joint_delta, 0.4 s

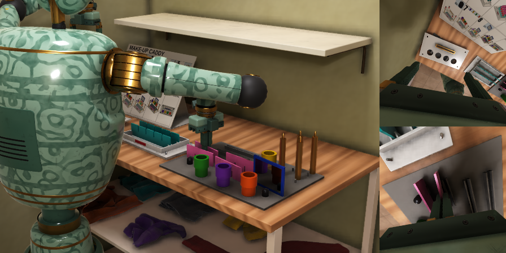R joints 78 64 -88 119 103 -95 21, 404 -291 42, 0 0 -100, 90 -43 0, 3. L joints 123 38 -104 66 151 -124 70, 575 312 320, 0 0 -100, 0 -100 0, 110. Torso joints 316. Base. Camera -1055 -1008 685, 83 44 -33, 47 -88 -1

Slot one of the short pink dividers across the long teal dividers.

R545490507508559454560497 L499500500499500500499500 B500500500
